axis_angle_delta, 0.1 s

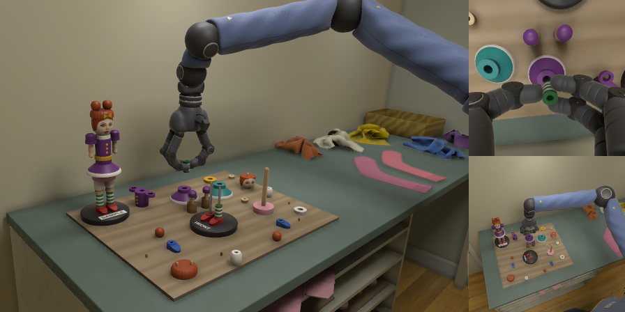R 885 -39 106, 2 0 -100, 48 88 1, 6, tips 0 -15 158, 15 13 160, -15 12 160. Camera 290 885 488, 42 -86 -30, -89 -46 6

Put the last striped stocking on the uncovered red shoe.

position: -3.7 2.6 2.3; rotation: 0.02 0.42 -0.91 1.4; gripper: 0.0; thumb: 0.0 0.2 -0.1; index: 0.0 -0.3 -0.1; middle: 0.0 -0.2 -0.1
